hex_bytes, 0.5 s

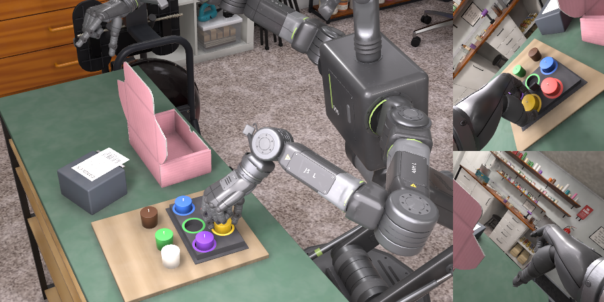R -338 748 1520, -36 84 -41, -55 -54 -63, 72, tips 15 -12 123, 16 106 124, 6 44 74, -10 40 66, -21 39 60. L -10 942 1063, 0 100 0, 96 0 27, 23, tips 15 -20 124, 15 -72 126, 7 -45 63, -10 -42 56, -22 -42 51. Base. Camera 988, 0 58 82, 100 0 0

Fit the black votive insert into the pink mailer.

8008008008008008004048008008008008008008008008008008008008008008008C870B63889B812659D348047C18018078468007F481088A80280C874807826870800800800
